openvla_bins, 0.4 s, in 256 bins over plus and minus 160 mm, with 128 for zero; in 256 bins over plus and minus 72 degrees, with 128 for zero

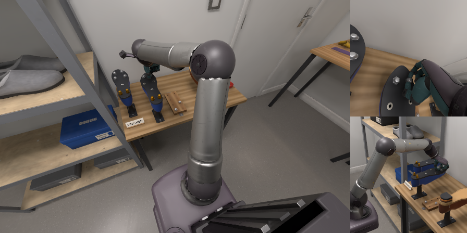R -140 -232 757, 0 62 78, 11 -78 62, 5, tips 18 33 105, 18 61 108, 6 44 64, -10 41 57, -21 41 52. Base. Camera 626, 0 -61 -79

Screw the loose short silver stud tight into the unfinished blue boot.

128 128 128 129 129 130 20 127 120 131 126 139 132 128 127 129 129 128 128 128 128 128 128 128 128
